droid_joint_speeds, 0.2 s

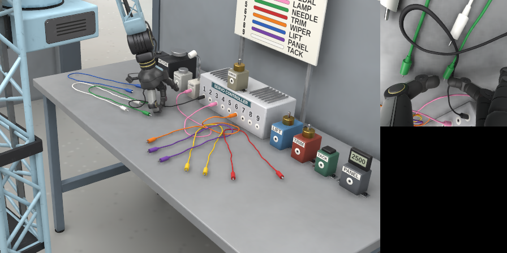R joints -36 78 -16 96 -13 1 17, 682 186 6, 24 -17 -96, 85 51 12, 15, tips 0 -20 157, 30 124 157, 0 18 160, -30 124 157. Torso joints 805. Camera -596 -1159 866, 65 61 -45, 70 -72 4

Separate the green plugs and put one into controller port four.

[0.00, 0.00, 0.00, 0.00, 0.00, 0.00, 0.00, 0.93, 0.000, 0.019, -0.002, 0.000, 0.000, 0.000, 0.000, -0.019, 0.000, 0.000, 0.000, 0.000, 0.000]
